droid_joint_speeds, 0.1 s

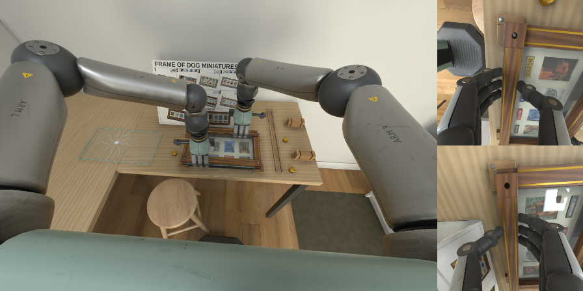R joints 91 4 -113 55 -71 15 -38, 636 -56 52, -1 2 -100, -100 -3 1, 22, tips 0 -20 144, 23 20 146, 0 19 145, -23 19 145. L joints 97 23 -115 104 -67 1 -9, 479 98 50, -1 0 -100, 100 1 -1, 21, tips 0 19 144, 23 -20 146, 0 -20 146, -23 -20 146. Torso joints 711. Base. Head 4 54. Camera 127 5 648, 58 4 -82, 7 -100 0

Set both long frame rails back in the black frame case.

[0.00, -0.05, -0.03, -0.12, 0.00, 0.04, -0.03, 0.95, 0.000, 0.000, 0.000, 0.000, 0.000, 0.000, 0.000, 0.000, 0.000, 0.000, 0.000, 0.000, 0.01, 0.03, 0.00, 0.05, 0.00, -0.01, -0.03, 0.95, 0.000, 0.000, 0.000, 0.000, 0.000, 0.000, 0.000, 0.000, 0.000, 0.000, 0.000, 0.000, 0.000, 0.000, 0.000, 0.00, 0.00, 0.00]
